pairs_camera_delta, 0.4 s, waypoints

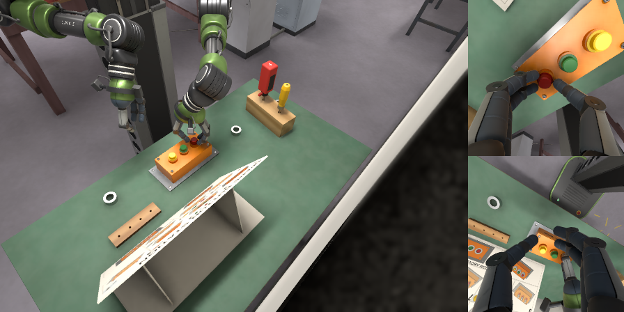R -283 -95 774, -6 61 79, 14 -78 61, 24, tips 0 -21 145, 12 20 147, -12 20 147. L -131 -56 879, -3 60 80, -100 1 -5, 22, tips 0 20 145, 12 -19 146, -12 -19 146. Base. Camera 1604, 6 -61 -79

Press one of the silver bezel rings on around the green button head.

R: position x=+0 y=+0 z=+0 rotation rx=-0.1 ry=+0.0 rz=+0.0 grip=+1 thumb thumb_x=+0 thumb_y=+0 thumb_z=+0 index index_x=+0 index_y=+0 index_z=+0 middle middle_x=+0 middle_y=+1 middle_z=+0 | L: position x=+8 y=-22 z=-20 grip=+27 thumb thumb_x=+0 thumb_y=+14 thumb_z=+0 index index_x=+0 index_y=-13 index_z=+0 middle middle_x=+0 middle_y=-13 middle_z=+0 | base forward=+0 left=+0 turn_left=+0.0
